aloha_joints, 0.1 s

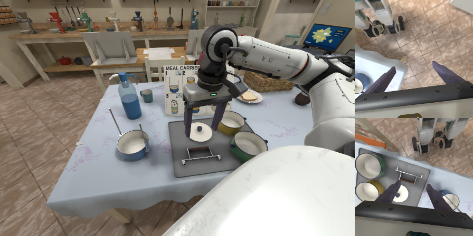R joints 93 74 -73 130 -76 104 -102, 325 -295 984, 0 1 -100, 35 94 1, 89. L joints 103 68 -84 109 101 -105 42, 408 342 1008, 0 -1 -100, 0 100 -1, 128. Torso joints 330. Base. Head -37 42. Camera 137 -50 1305, 59 -45 -67, -60 -80 0
[1.790, 1.190, -1.467, 1.894, 1.755, -1.829, 0.734, 1.00, 1.618, 1.286, -1.277, 2.265, -1.333, 1.811, -1.776, 0.70, 0.330, 0.000, 0.000, 0.000, -0.647, 0.733]

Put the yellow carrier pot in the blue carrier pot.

[1.780, 1.275, -1.453, 1.857, 1.724, -1.857, 0.609, 1.00, 1.563, 1.441, -1.285, 2.246, -1.398, 1.787, -1.826, 0.62, 0.330, 0.000, 0.000, 0.000, -0.646, 0.733]
